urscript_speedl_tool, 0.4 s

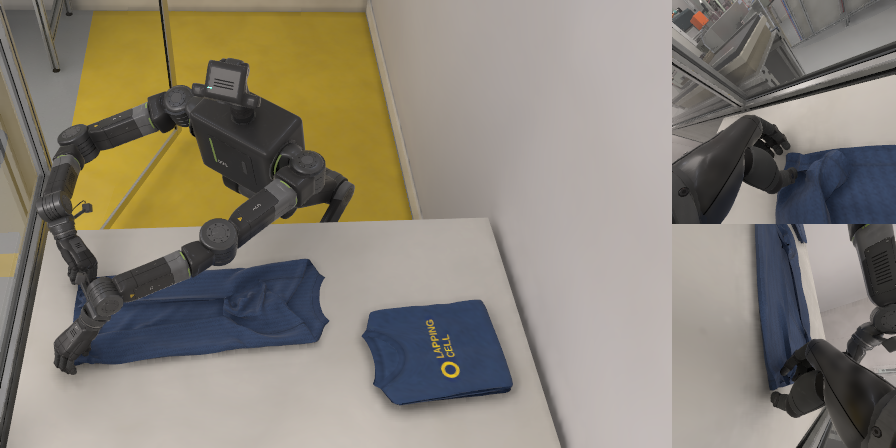R -568 1643 1147, -18 91 -38, 85 -5 -53, 16, tips 15 25 125, 16 68 125, 7 44 74, -10 40 66, -21 39 59. L -527 1641 923, 0 100 0, 79 0 62, 28, tips 15 -25 125, 21 -69 126, 4 -68 125, -13 -69 122, -27 -71 109. Base. Camera 2465, 6 76 65, 100 -8 0

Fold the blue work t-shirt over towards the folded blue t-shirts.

speedl(in_tool([0.001, -0.001, 0.013, 0.00, 0.00, 0.00]), a=5) # right
rq_move(212) # right
set_thumb([0.000, 0.000, 0.000]) # right
set_index([0.000, 0.000, 0.000]) # right
set_middle([0.000, 0.000, 0.000]) # right
set_ring([0.000, 0.000, 0.000]) # right
set_little([0.000, 0.000, 0.000]) # right
speedl(in_tool([-0.002, -0.002, 0.014, 0.00, 0.00, 0.00]), a=5) # left
rq_move(180) # left
set_thumb([0.000, 0.000, 0.000]) # left
set_index([0.000, 0.000, 0.000]) # left
set_middle([0.000, 0.000, 0.000]) # left
set_ring([0.000, 0.000, 0.000]) # left
set_little([0.000, 0.000, 0.000]) # left
set_base([0.000, 0.000, 0.000])
